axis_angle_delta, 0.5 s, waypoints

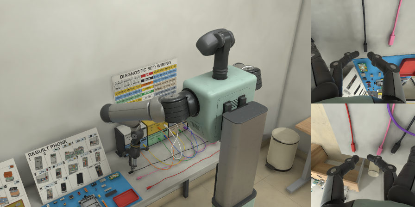R 338 -342 56, -23 -27 -94, 96 9 -26, 18, tips 0 -19 145, 23 102 129, 0 17 147, -23 102 129. L 465 263 51, 6 20 -98, -97 23 -2, 18, tips 0 19 144, 23 -103 129, 0 -17 147, -23 -102 129. Base. Camera -790 902 1299, 72 -48 -50, -56 -83 -3

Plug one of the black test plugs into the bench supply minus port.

right position: 7.4 1.6 0.3; rotation: 0.26 -0.96 0.08 15.5; gripper: 1.8; thumb: 0.0 0.0 0.1; middle: 0.0 0.0 0.0; ring: 0.0 0.0 0.0
left position: -0.1 0.0 -0.3; gripper: 1.8; thumb: 0.0 0.0 0.0; index: 0.0 0.0 0.0; middle: 0.0 0.0 0.0; ring: 0.0 0.0 0.0
base: 0.0 0.0 0.0
